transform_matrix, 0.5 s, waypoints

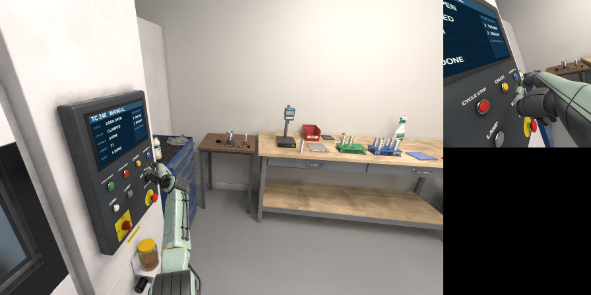R 692 -680 387, 86 11 -50, 25 -94 22, 0, tips 41 93 113, 37 132 145, 7 48 77, -13 45 71. Base. Head -67 22. Camera 67 -86 862, 36 -85 -38, -92 -39 0
matrix: 0.450 0.248 0.858 0.692 0.312 -0.944 0.109 -0.680 0.837 0.218 -0.502 0.387; gripper: 0.000; thumb: 0.041 0.093 0.113; index: 0.037 0.132 0.145; middle: 0.007 0.048 0.077; ring: -0.013 0.045 0.071
base: 0.000 0.000 0.000
head: -1.171 0.385

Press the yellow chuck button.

matrix: 0.450 0.240 0.860 0.706 0.313 -0.944 0.100 -0.682 0.836 0.225 -0.500 0.389
